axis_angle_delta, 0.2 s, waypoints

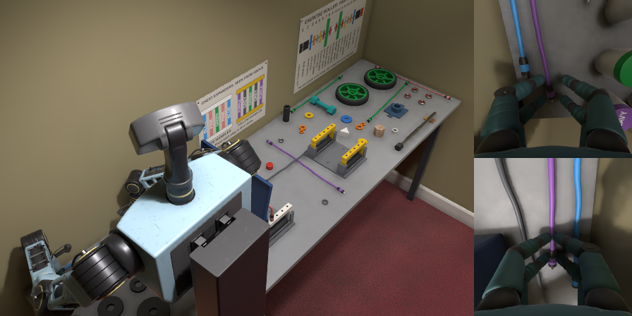R 507 -162 15, 0 4 -100, 99 -13 0, 1, tips 18 -9 132, 19 8 132, -19 11 130, -19 -13 130. L 518 210 41, -1 -4 -100, -99 11 0, 23, tips 19 19 131, 19 -20 131, -19 -19 131, -19 19 131. Base. Camera -538 477 1447, 48 -55 -68, -76 -65 0

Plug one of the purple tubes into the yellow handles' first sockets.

right position: 0.0 0.0 -0.1; rotation: 0.95 0.26 0.16 0.1; gripper: 0.0; thumb: 0.0 2.9 -1.9; index: 0.0 -3.9 -3.1; middle: 0.0 -3.6 -2.6; ring: 0.0 3.7 -2.6
left position: 0.5 -0.1 -0.9; rotation: -0.07 -0.05 1.00 5.1; gripper: 2.4; thumb: 0.0 0.1 0.0; index: 0.0 -0.1 0.0; middle: 0.0 -0.1 0.0; ring: 0.0 0.1 0.0
base: 0.0 0.0 0.0
